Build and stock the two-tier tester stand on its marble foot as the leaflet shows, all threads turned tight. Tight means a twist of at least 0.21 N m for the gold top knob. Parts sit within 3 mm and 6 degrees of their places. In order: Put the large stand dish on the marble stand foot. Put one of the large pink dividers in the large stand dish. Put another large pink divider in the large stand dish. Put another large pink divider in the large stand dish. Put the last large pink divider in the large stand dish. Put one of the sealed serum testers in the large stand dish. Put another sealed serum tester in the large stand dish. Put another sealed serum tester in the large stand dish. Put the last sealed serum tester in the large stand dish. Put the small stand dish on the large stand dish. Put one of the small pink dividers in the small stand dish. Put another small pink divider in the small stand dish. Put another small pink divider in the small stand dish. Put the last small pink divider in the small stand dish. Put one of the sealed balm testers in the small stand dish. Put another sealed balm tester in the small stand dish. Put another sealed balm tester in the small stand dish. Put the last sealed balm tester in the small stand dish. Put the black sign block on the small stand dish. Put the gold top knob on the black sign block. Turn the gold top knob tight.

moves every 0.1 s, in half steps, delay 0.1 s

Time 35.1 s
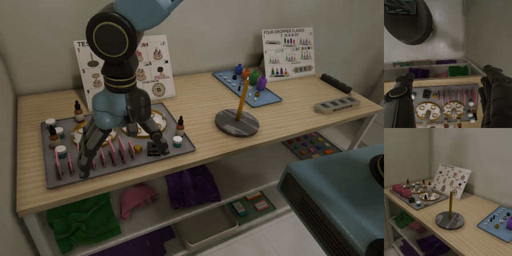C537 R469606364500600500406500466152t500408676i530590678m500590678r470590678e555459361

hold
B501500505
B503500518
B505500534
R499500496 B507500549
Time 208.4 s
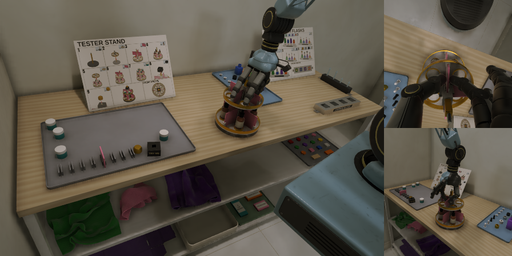C537 R573623486493600493427491432005t500484675i530597675m500513678r470601674e602465422

Rt500499500i500517488r500514490
R500490500i500511491m500501500r500509492
R497474496i500508494r500508493
R483460478r500505496
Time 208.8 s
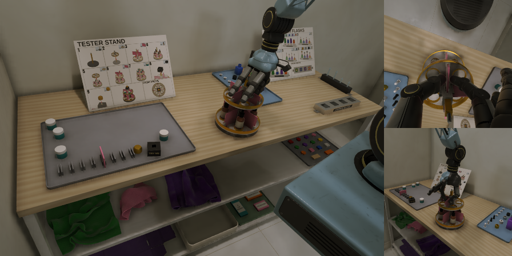C537 R573623486493600493427490432008t500484675i530620661m500514678r470619662e602464421

R456456446r500505496
R427468425498502498500
R405488424495504495500r500502498
R390510436491504493500i500500499
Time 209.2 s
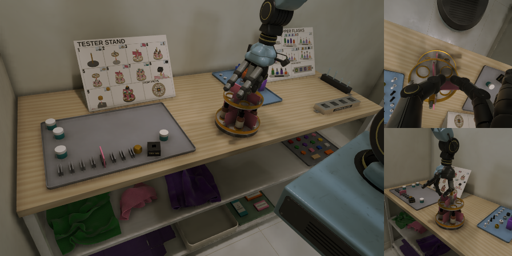C537 R565615477493600493427491433008t500483675i530624657m500515678r470623658e600458412

R383522445491506493500r500502498
R382528450491506493500i500501499r500503497e421526511
R384530449489506493500i500503497e419532511
R382530450489506493500i500503497e421536513
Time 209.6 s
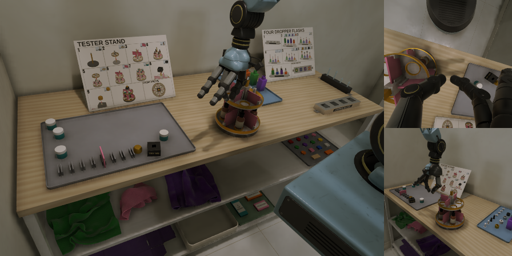C537 R541618464498599488423491436008t500483675i530621661m500515678r470622659e585461412

R384530449491508493500i500505496
R384530449491508493500
R382530452491506495500
R382530452489506495500
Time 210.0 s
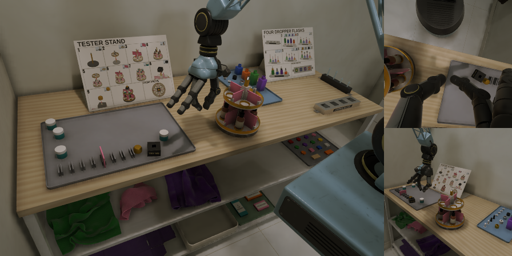C537 R517624454503598481419491441008t500483675i530622659m500515678r470622659e568469414

R384530451489508495500i500502498
R384530449489508495500
R382530450491506495500
R384530449491506495500e421562495
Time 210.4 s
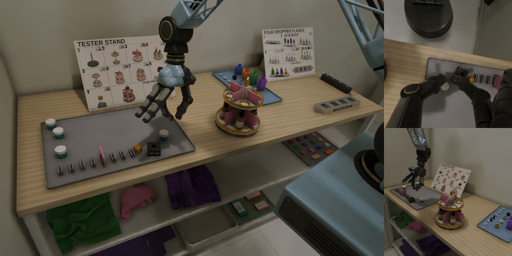C537 R492631444506596473416490446008t500483675i530623659m500515678r470622659e552480416

R384530449489508495500e423566495
R384530451489508495500
R384530451489508495500i500503497
R384530451490506497500
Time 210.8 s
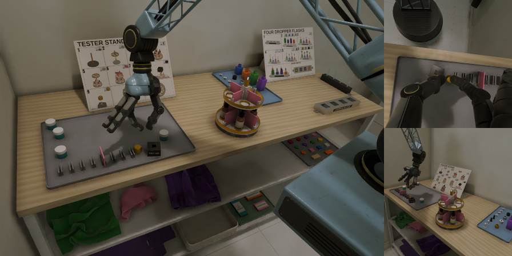C537 R467637434509593466413491451008t500483675i530623659m500515678r470622659e535494416

R384530451490506497500
R397532456492506497500
R416534463494506497500
R444532475494504501500
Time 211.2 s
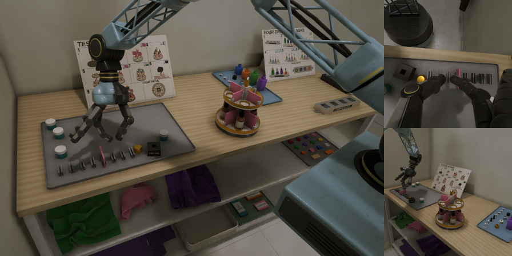C537 R444643424511590459411491456008t500483675i530622659m500515678r470622659e521512414

R472528490496502503500
R494520499
R500510500
hold
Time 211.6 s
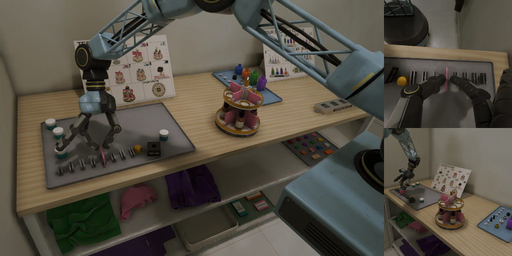C537 R436649420511589456410490458008t500483675i530622659m500515678r470622659e516522414

hold
hold
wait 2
R500500502
hold
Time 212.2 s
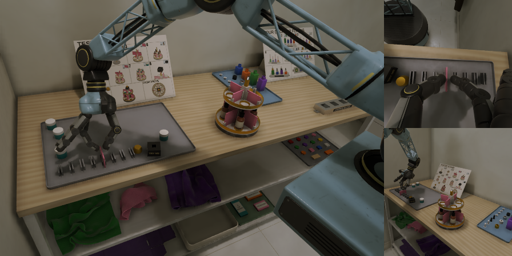C537 R436650420510589456410490458008t500483675i530622659m500515678r470622659e516522414

hold
hold
R500516500502500498500
R500532500
R500538500
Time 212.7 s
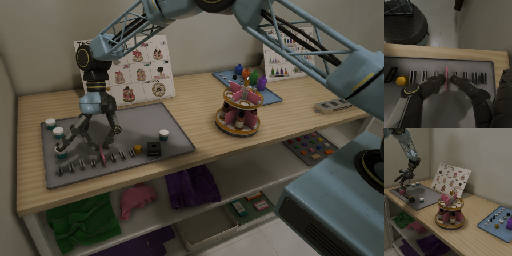C537 R436650421511589456410490458008t500483675i530622659m500515678r470622659e516523414

R500528502
R500514502
R500506500
hold
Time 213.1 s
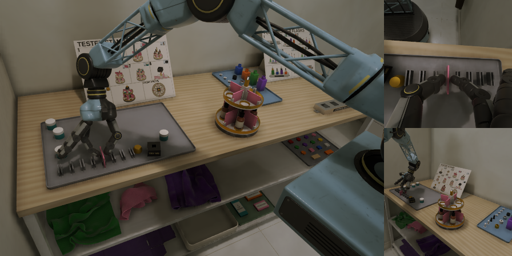C537 R436657421511589457410491458008t500483675i530622659m500515678r470622659e514527414

hold
Rt500501500i500502498m500499500r500502498
Rt500504500m500496500
hold
Rt500504500i500503497m500496500r500503497
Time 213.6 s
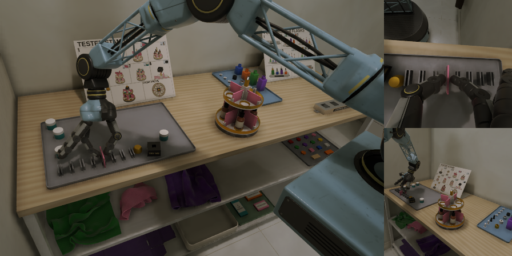C537 R436657421511589457410491458006t500484675i530622660m500514678r470622660e514527414

Rt500504500m500495500
Rt500501500m500497499
Rt500505498i500501499m500491496r500501499
Rt500509495i500497503m500485492r500497503
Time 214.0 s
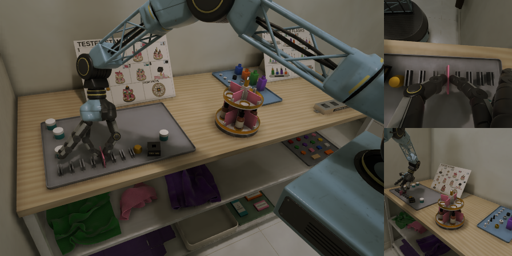C537 R436657421511589457410491458001t500487676i530621660m500511678r470621661e514527414

Rt500510495i500493505m500484492r500493505
Rt500511495i500492506m500483492r500492506
Ri500492506m500484493r500492506
Ri500492505r500492505
Ri500493504
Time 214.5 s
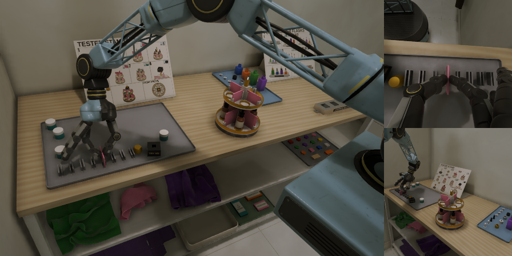C537 R436657421511589457410491458000t500488675i530612667m500510677r470612667e514527414

R500496500
R500482500i500494503r500494503
R502464502i500493504r500493504
R516440510500504500500e518450496
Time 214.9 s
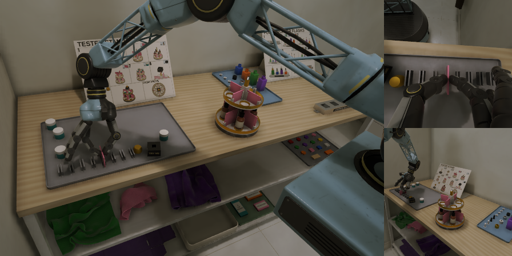C537 R436656421511589457410491458000t500488675i530604672m500510677r470605671e515526414

R532426524500510500500i500495502r500495502
R563432546500518500500
R590452566500524500500
R605462576498528500500i500498501r500497501
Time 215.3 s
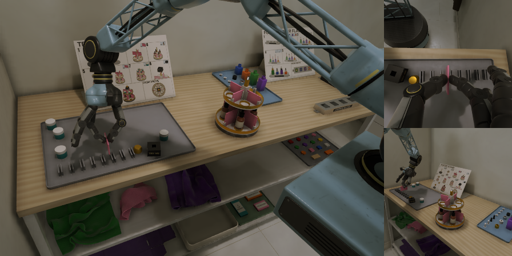C537 R442642425508590457407491464000t500488675i530597675m500510677r470597675e522513415

R606462578498530500500
R606462578500530498500
R606464578500530498500e574444522
R605464576500530498500e573448520
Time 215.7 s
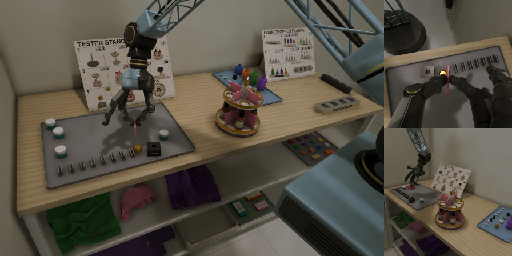C537 R464635441498590456402490485000t500488675i530595676m500510677r470595676e539498423

R605464576500528500500e573452520
R606464578500528500500e573456518
R606466578498530500500e573462516
R603464577500530498500
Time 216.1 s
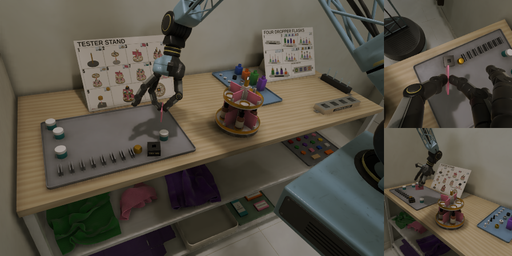C537 R486627457488590457401490506000t500488675i530595676m500510677r470595676e555487426

R605464576500528498500
R603464577500528500500
R605466576500530500500
R605464576500530500500
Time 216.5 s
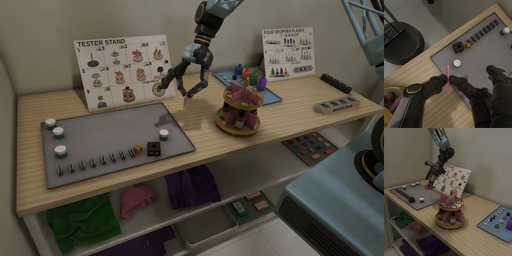C537 R508620473479590461404490527000t500488675i530595676m500510677r470595676e570480429

R605464574498530498500
R603464575500528498500
R603466577500528500500e549488505
R603464575500530500500
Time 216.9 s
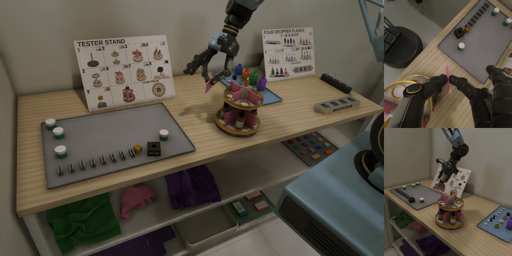C537 R530612489472590466413490548000t500488675i530595676m500510677r470595676e583476430

R605464576500530500500
R605466574500530500500
R604472566500528500500
R599490543500524500500
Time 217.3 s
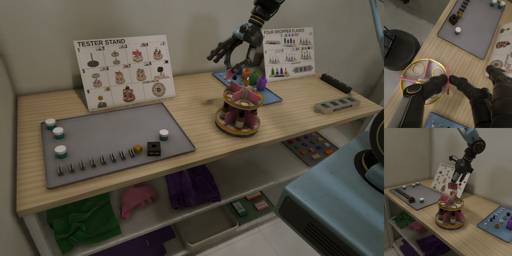C537 R552605504464589473425490565000t500488675i530595676m500510677r470595676e594474432

R593510513500520500500
R574526484500512500500
R554534468502506498500
R534532467
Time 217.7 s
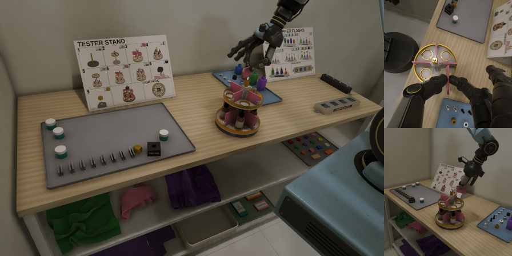C537 R571606509461589478435490576000t500488675i530595676m500510677r470595676e603473432

R519522477
R509510489500500500500
hold
hold
